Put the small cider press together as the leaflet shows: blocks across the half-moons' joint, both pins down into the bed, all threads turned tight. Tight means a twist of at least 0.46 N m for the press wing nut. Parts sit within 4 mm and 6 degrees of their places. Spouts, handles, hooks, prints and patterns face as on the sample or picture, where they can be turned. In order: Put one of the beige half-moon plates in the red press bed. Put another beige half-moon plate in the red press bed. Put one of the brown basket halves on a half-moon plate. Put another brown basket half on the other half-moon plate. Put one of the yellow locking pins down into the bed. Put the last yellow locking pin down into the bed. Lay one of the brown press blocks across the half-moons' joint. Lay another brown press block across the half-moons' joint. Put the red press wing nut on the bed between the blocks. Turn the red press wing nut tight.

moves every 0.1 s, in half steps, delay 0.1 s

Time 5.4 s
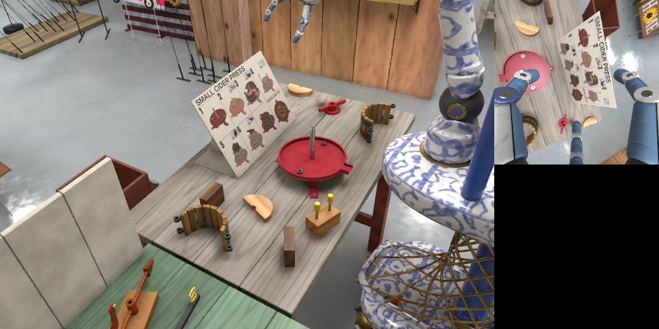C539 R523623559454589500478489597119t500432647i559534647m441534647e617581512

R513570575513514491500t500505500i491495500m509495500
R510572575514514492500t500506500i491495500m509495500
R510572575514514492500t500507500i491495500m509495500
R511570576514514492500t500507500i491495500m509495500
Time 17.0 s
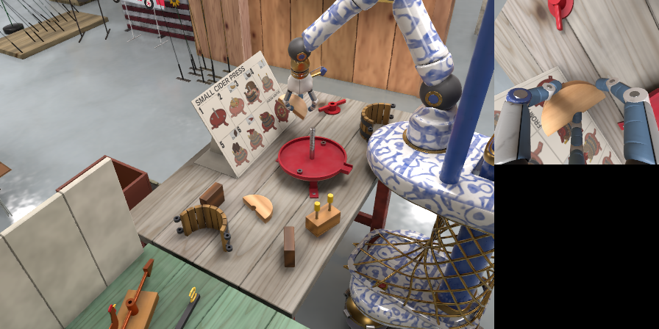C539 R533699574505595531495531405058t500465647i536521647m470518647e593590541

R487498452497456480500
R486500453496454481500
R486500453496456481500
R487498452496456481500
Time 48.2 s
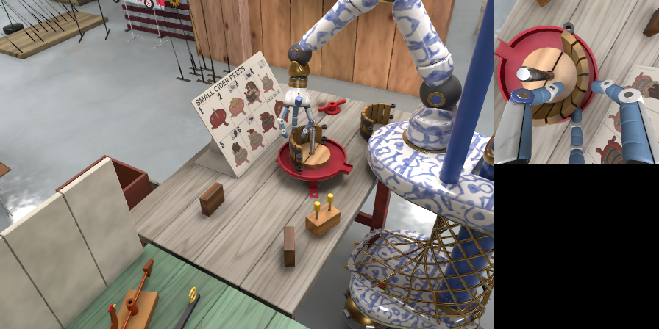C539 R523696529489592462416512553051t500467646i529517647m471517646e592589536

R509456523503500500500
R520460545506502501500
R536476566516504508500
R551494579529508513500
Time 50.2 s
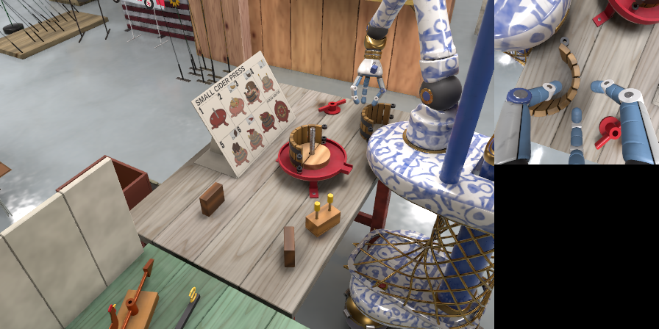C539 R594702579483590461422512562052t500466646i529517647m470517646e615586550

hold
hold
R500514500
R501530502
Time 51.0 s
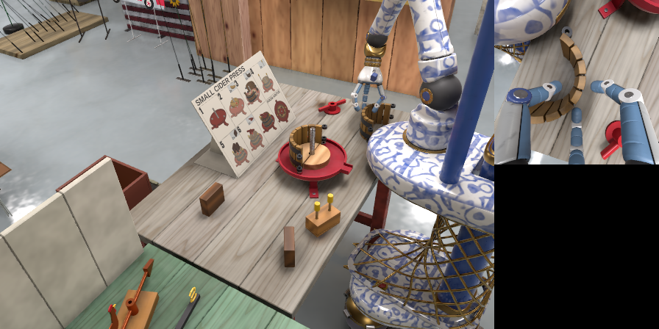C539 R594711579484590461422512561052t500466646i529517647m470517646e613589556

R505512496
hold
hold
hold
Rt500515502i491495500m510494500
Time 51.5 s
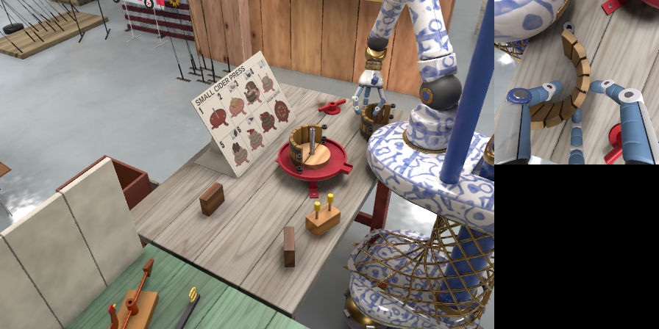C539 R595713579483591461422512561052t500466646i529517647m470517646e613590557

Rt500516501
Rt500518499
Rt500522495i495497500
Rt500517495i498499500
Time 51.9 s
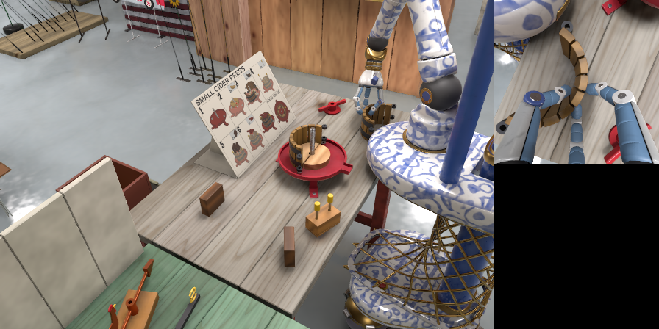C539 R595713579484591461422512561024t500488646i520512647m480512647e613590557

Rt500516494
Rt500521489i499496498m501496499
Rt500521489i499493498m502492499
Ri498488497m502487498
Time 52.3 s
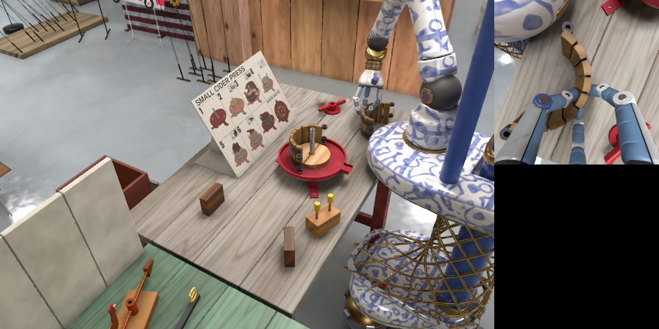C539 R595713579483591461422512561023t500496645i521517647m480518647e613590557

Ri497483496m503481497
Ri496479495m506478495
Rt500517489i493477493m509476492
R500496497
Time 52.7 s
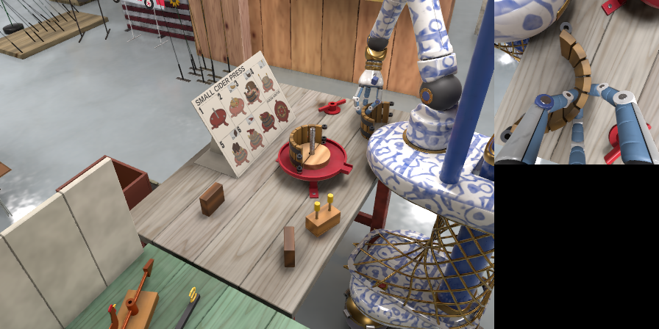C539 R595713579483591461422512561022t500494646i521514647m478515648e613590557

R500480497500498500500
R496462495501494502500
R488452484509480506500
R480448473515466511500
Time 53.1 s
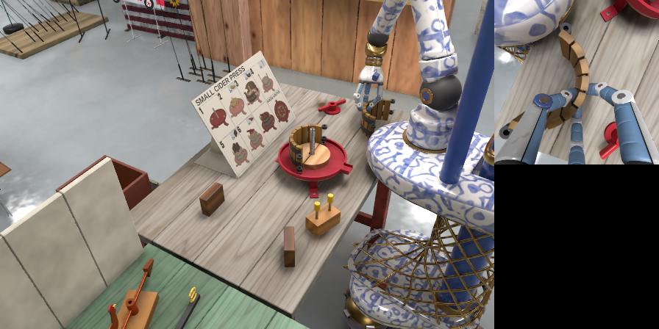C539 R594706577484591463417509556022t500492647i521512647m478513648e615586550

R474452467518458511500
R469458468518456511500
R463464470517456510500
R460466472516456508500
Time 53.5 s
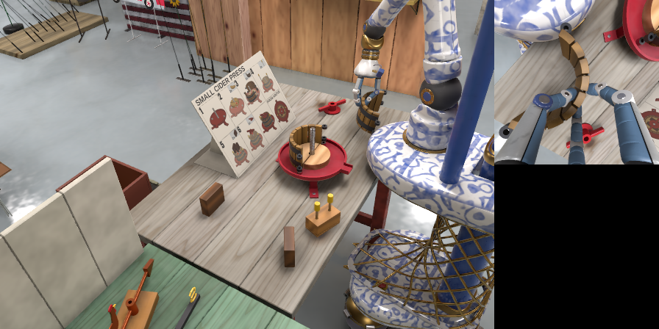C539 R588698571487595470405496530022t500492647i521512647m478513648e618581538

R455468473516454508500
R454470474516454508500
R452470476516456508500
R451470477515456507500
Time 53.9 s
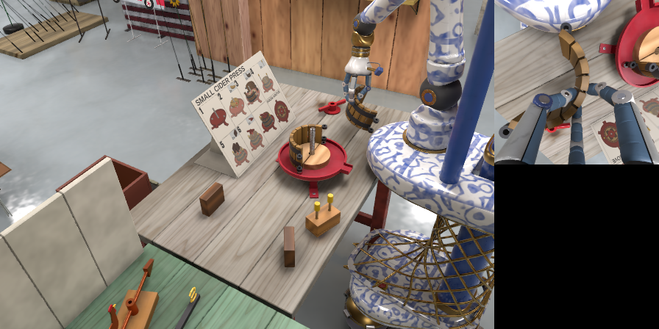C539 R577690564491598480401489491022t500492647i521512647m478513648e621578526

R448470476515454504500
R449472478515454504500
R449472478515454504500
R448474476514454502500
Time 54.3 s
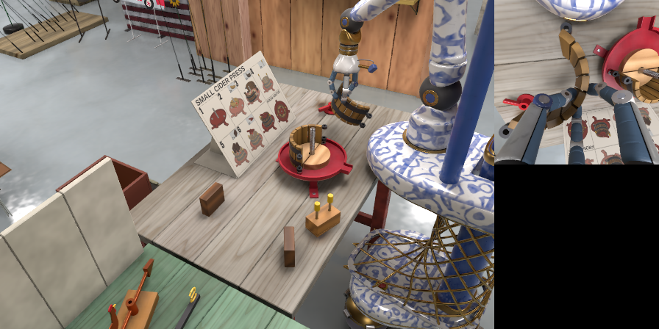C539 R566684560494599489411489456022t500492647i521512647m478513648e622578522

R448474476514454499500
R451474477514454499500
R452474476513454498500
R454474474513454498500
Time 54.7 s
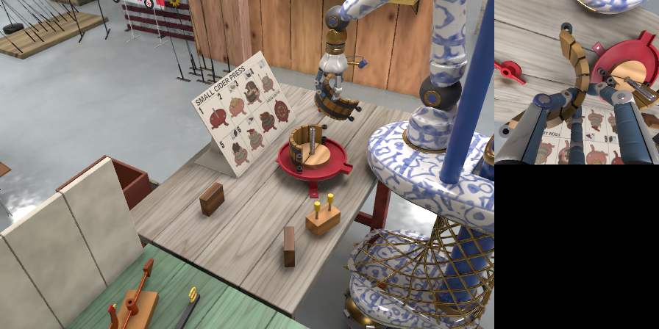C539 R555678554497600499432497427022t500492647i521512647m478513648e620578521

R455476473512454496500
R460476472512452496500
R463474470511452495500
R466474468511454492500
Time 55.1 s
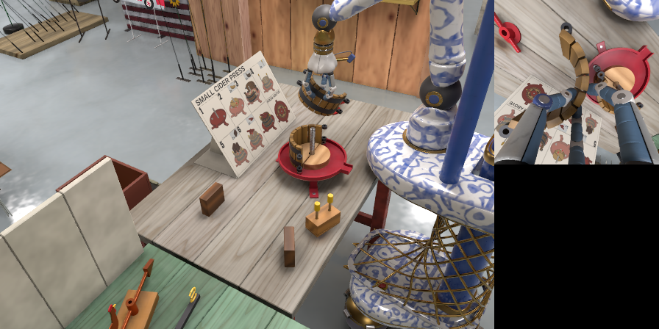C539 R546673549500600508463507407022t500492647i521512647m478513648e617578521

R470476465511454492500
R476476463511454492500
R482474461510454490500
R486476458511454487500
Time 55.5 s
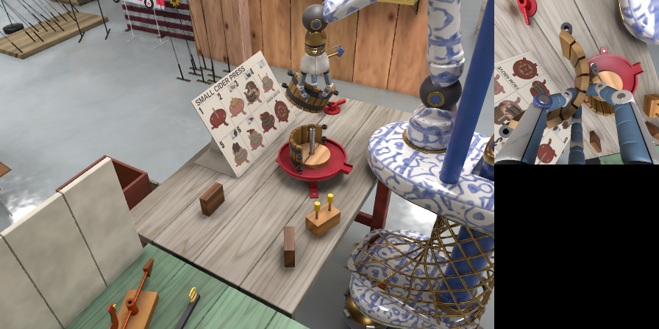C539 R540667541503599517498517401022t500492647i521512647m478513648e614579521

R494478455511454487500
R500480453509454488500
R509484451509456486500
R514490448508456484500
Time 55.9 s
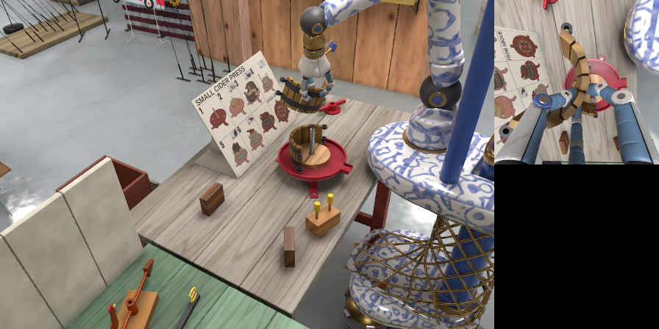C539 R540663531506596526534523409022t500492647i521512647m478513648e614579518

R522498442507456482500
R531504440509458481500
R540516436509458481500
R547530433506458481500
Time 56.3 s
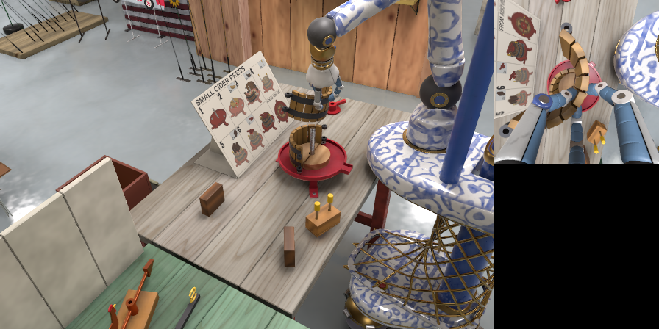C539 R547665517509593535565521427022t500492647i521512647m478513648e615579515

R550546436506464481500
R549564442505468484500
R538580454503476488500
R529586469501484492500
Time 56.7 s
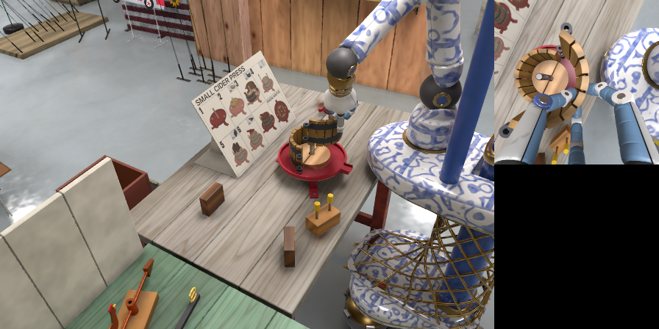C539 R556676506510590541582516445022t500492647i521512647m478513648e612579514

R515574484499492496500
R508550494
R503526498
hold
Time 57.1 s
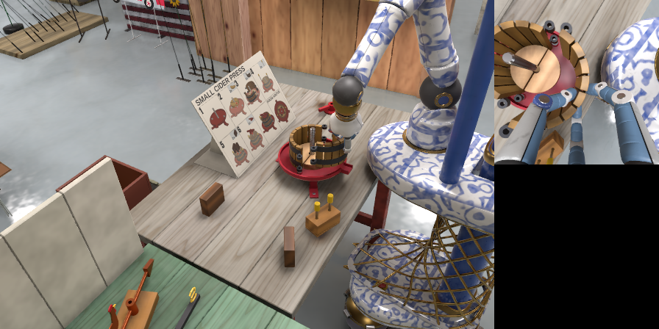C539 R559691503511590542585514449022t500492647i521512647m478513648e601582515

hold
hold
R490508507500502500500
R481520514500504500500
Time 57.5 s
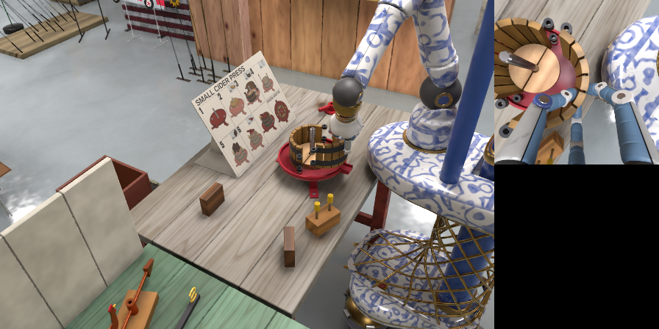C539 R558691503511590542585514448022t500492647i521512647m478513648e600583515

R481526514500506500500
R485526511
R492524506500502500500
R498520501
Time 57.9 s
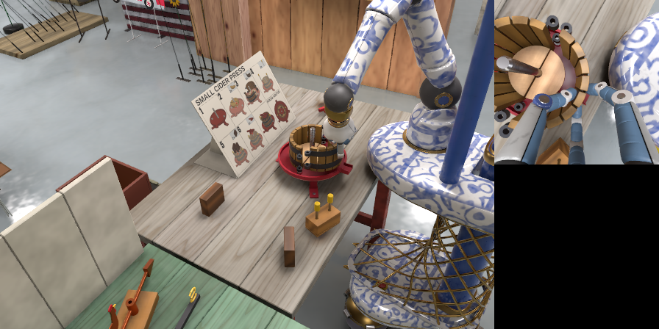C539 R555697506513590541583513446022t500492647i521512647m478513648e593585516

hold
R502502499
hold
hold
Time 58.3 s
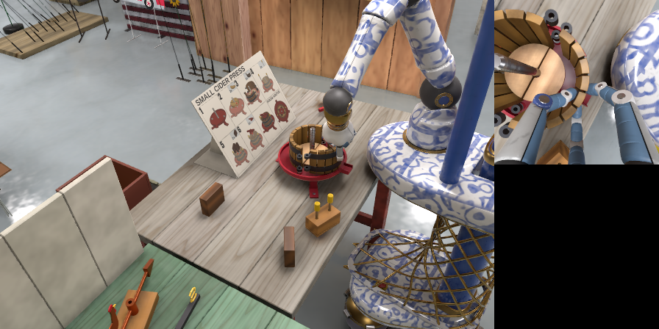C539 R555699506513590541583513446022t500492647i521512647m478513648e592586516

Rt500505496i508504500m494504500
Rt500489498i512507500m489506500
Rt500489498i512506499m487507500
Rt500489497i510505499m490504500
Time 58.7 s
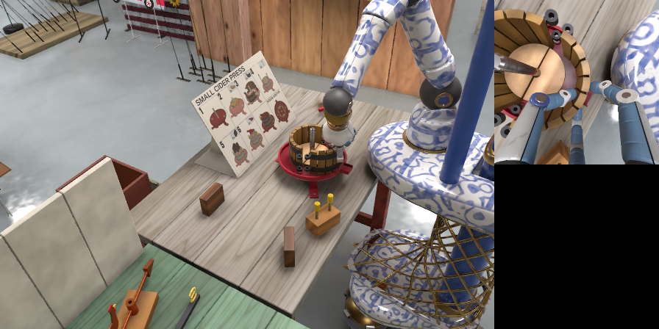C539 R555699506513590541583513446041t500485645i530517647m469518648e592586516

R500500500t500491501i501500500m500500499
Rt500496502i496498500m505497498
Rt500499503m506497499
Ri496498500
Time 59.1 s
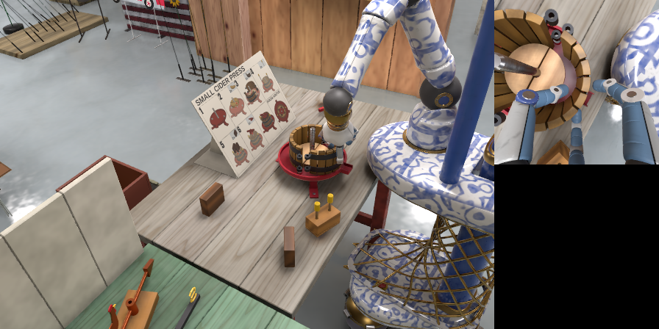C539 R555699506513590541583513446045t500478646i530517646m470517647e592586516

Rm502499500
Rt500501500
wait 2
R494500505
R486500508
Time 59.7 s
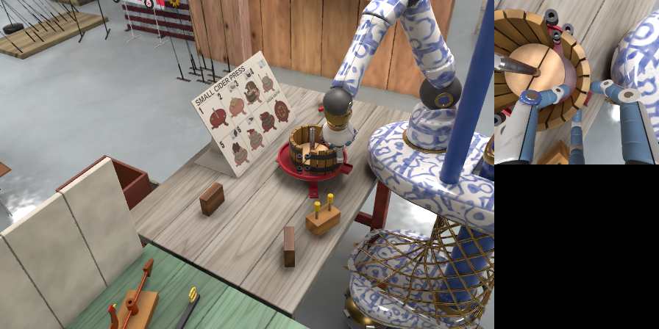C539 R555699506513590541583513446041t500479647i528516646m472516647e592586516

R484500509
R484498509
R488498507
R492500506
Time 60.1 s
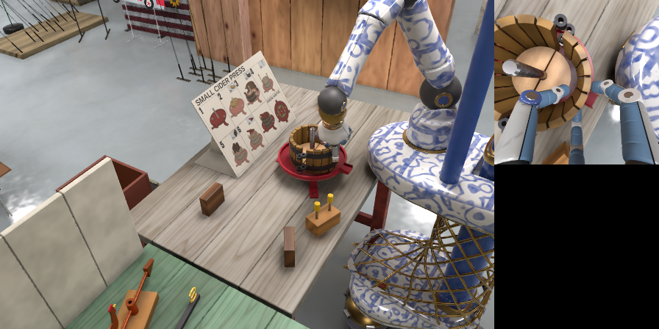C539 R551699508513590541583513446041t500479647i528516646m472516647e590587517

R495500504
hold
R500500500
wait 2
R497500502
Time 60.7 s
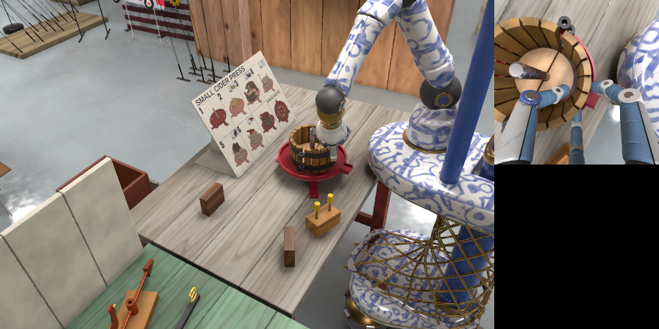C539 R550699508513590542583513446041t500479647i528516646m472516647e590587517

R495500504
R494500505
R494498505500498500500
hold
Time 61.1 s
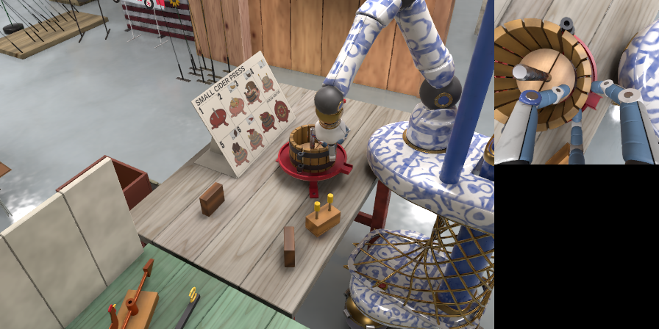C539 R549699509513590542583513446041t500479647i528516646m472516647e589587518

hold
hold
R503496498t500490500i499499500
R506490495
R506476495t500492500m501499500
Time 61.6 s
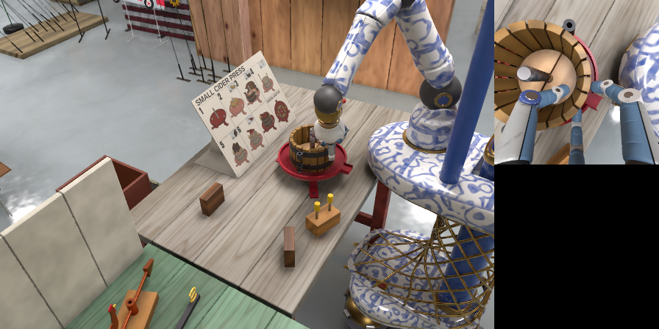C539 R549698509512590542583513446044t500474647i528516646m472516647e590587518

R502462496500502500500
R493456480494510509500
R486462461489520518500
R483478446479528528500
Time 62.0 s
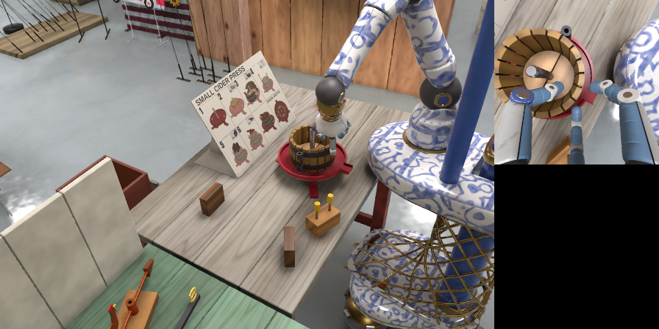C539 R549690505510592538580516442046t500469647i527515646m473516647e597583517

R479496438467532536500
R479504438462532540500
R479508438460532537500
R478512429462536530500
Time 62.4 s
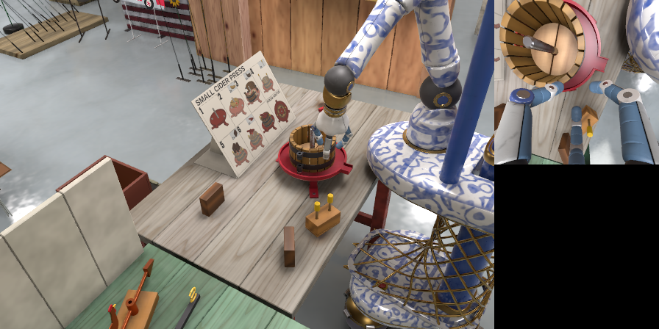C539 R544689491491598515559518421046t500469647i527515646m473515647e607580515

R473516423465542520500
R467520410475546503500
R465520404487550485500
R463522403497552475500
